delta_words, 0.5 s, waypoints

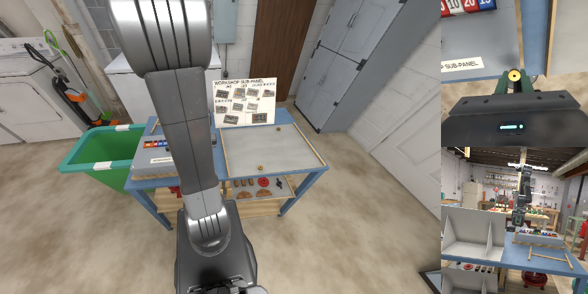R -73 552 450, 0 100 -1, 100 0 9, 25. Camera 667, 0 74 67, 100 0 0

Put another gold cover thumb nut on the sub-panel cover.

R away 2 tipaway 0 close 24
